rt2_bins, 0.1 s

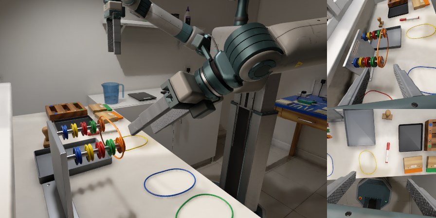R 643 -25 368, 0 0 -100, 0 -100 0, 128. L 659 436 228, 47 -58 -67, -87 -43 -25, 60. Camera 798 847 413, -38 -87 -31, -92 39 4

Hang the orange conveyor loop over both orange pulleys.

0 128 128 128 128 128 128 0 124 130 131 128 128 128 135
